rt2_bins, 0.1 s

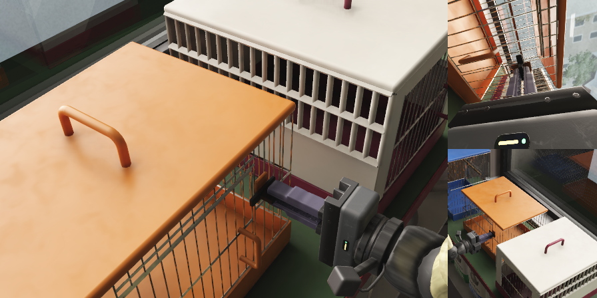R 715 -32 815, 99 -13 0, 0 0 100, 8. Camera 528 385 1297, 40 -63 -66, -87 -50 -5

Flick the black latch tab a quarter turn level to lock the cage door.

0 128 128 128 128 128 128 200
